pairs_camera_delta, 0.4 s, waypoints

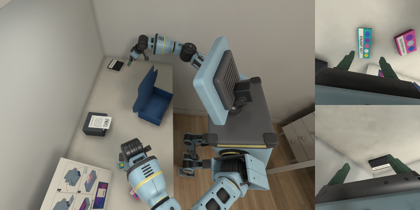R -195 -352 1137, -47 32 82, -41 75 -52, 110. L -151 286 734, -25 54 80, 15 84 -52, 73. Base. Camera 863, 11 -54 -83

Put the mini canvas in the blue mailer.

R: position x=+0 y=+0 z=+2 rotation rx=-0.6 ry=+0.3 rz=-0.6 | L: position x=+0 y=-1 z=+1 rotation rx=-0.1 ry=+0.5 rz=+0.3 | base forward=+28 left=-58 turn_left=+5.5
